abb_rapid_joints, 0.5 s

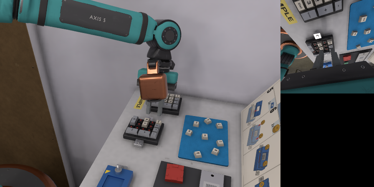R joints -19 5 105 -18 83 128, 637 127 73, -9 -36 -93, 97 -25 0, 23. Camera 623 -497 566, -4 82 -57, 100 3 -1
MoveAbsJ [-19.1,5.2,104.8,-18.2,82.6,127.8], vmax, fine, tool0;
g_MoveTo 23.3;

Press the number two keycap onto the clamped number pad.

MoveAbsJ [-14.5,14.8,91.5,-20.8,82.5,116.5], vmax, fine, tool0;
